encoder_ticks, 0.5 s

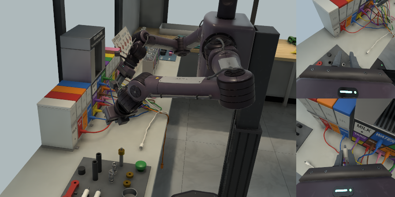R joints 39 43 -41 110 -71 -37 91, 532 -113 972, 47 31 -83, 54 -84 0, 14. L joints 75 99 -88 122 -40 14 66, 442 301 1015, 43 -52 -74, -76 -64 0, 24. Torso joints 785. Base. Camera 181 1315 1620, 11 -89 -44, -99 -15 5
2492,2537,1578,3299,1245,1625,3084,14,2901,3169,1044,3436,1597,2206,2801,24,785,0,0,2048

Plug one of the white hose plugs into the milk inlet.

2515,2469,1539,3224,1254,1460,3260,0,2900,3169,1044,3436,1597,2206,2800,24,785,0,0,2048
